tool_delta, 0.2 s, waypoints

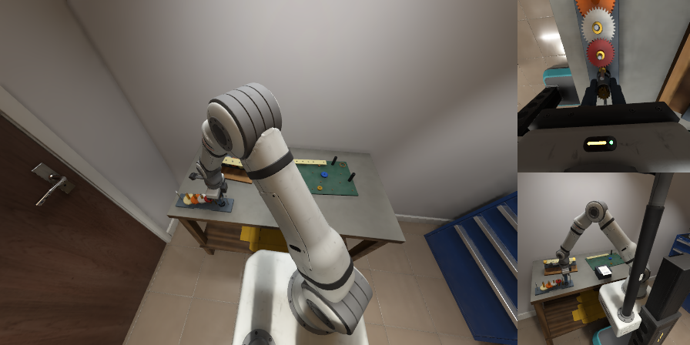R -176 685 405, 0 100 0, 12 0 99, 23. Base. Head 8 51. Camera 746, 0 77 63, 100 0 0

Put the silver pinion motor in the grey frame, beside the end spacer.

R500500504500500500478 B500500500 E500500
